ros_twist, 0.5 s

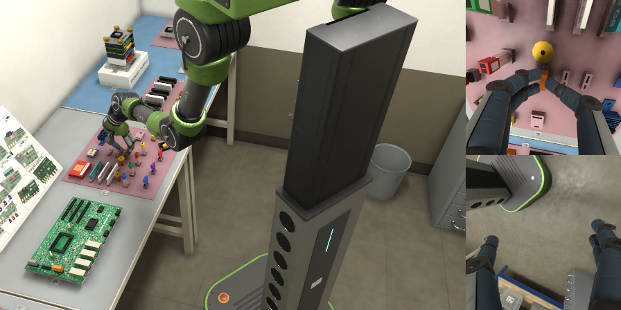R 293 -378 799, -26 18 -95, 83 -46 -31, 126, tips 0 -75 146, 12 74 147, -12 74 147. L 578 292 890, -8 -9 -99, 75 65 -12, 2, tips 0 10 144, 12 -10 146, -12 -10 146. Base. Camera -585 657 2000, 58 -43 -70, -58 -81 2

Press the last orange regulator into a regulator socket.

right_twist: {linear: {x: 0.000, y: 0.000, z: 0.000}, angular: {x: 0.00, y: 0.00, z: 0.00}}
right_gripper: {position: 0.126}
right_thumb: {thumb_x: 0.000, thumb_y: 0.000, thumb_z: 0.000}
right_index: {index_x: 0.000, index_y: 0.000, index_z: 0.000}
right_middle: {middle_x: 0.000, middle_y: 0.000, middle_z: 0.000}
left_twist: {linear: {x: -0.058, y: 0.070, z: 0.107}, angular: {x: -0.02, y: 0.01, z: 0.27}}
left_gripper: {position: 0.000}
left_thumb: {thumb_x: 0.000, thumb_y: 0.000, thumb_z: 0.000}
left_index: {index_x: 0.000, index_y: 0.000, index_z: 0.000}
left_middle: {middle_x: 0.000, middle_y: 0.000, middle_z: 0.000}
cmd_vel: {linear: {x: 0.000, y: 0.000}, angular: {z: 0.000}}
